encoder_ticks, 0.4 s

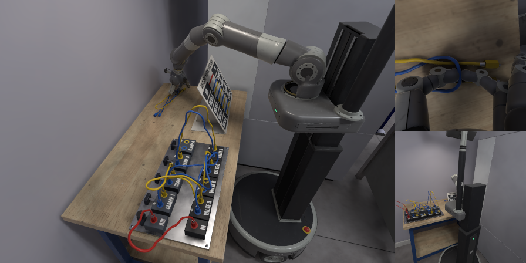R joints 21 72 -30 64 -131 -44 -106, 661 -469 10, 16 -20 -97, -48 -87 10, 0, tips 0 -13 157, 30 106 172, 0 10 160, -30 106 171. Torso joints 867. Base. Camera 430 793 747, 6 -76 -65, -100 -6 -2
2288,2866,1712,2774,554,1549,841,0,0,-13,157,30,106,172,0,10,160,-30,106,171,867,0,0,2048

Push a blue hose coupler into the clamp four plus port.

2264,2797,1693,2809,553,1502,864,0,0,-3,152,30,105,171,0,-7,150,-30,97,176,867,0,0,2048
